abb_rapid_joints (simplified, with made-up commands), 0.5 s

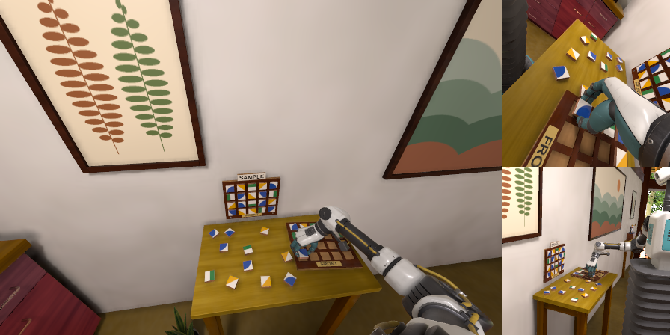R joints -2 55 90 89 -74 -71, 364 -429 45, 0 0 -100, 41 91 0, 33, tips 14 23 124, 24 71 125, 6 71 125, -10 43 56, -22 42 51. Torso joints 454. Base. Camera 72 -45 730, 77 -37 -52, -43 -90 0
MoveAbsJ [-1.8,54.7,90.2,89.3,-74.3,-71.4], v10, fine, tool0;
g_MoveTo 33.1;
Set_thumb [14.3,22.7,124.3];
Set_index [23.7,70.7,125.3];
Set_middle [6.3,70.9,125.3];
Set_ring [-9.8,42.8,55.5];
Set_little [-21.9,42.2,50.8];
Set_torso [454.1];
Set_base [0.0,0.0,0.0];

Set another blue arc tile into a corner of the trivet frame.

MoveAbsJ [-1.2,52.3,88.0,87.4,-74.4,-72.9], v40, fine, tool0;
g_MoveTo 18.5;
Set_thumb [14.8,29.2,123.3];
Set_index [23.2,67.2,124.8];
Set_middle [6.3,67.4,124.3];
Set_ring [-9.9,43.0,55.2];
Set_little [-21.5,42.2,50.8];
Set_base [0.0,-0.1,0.0];
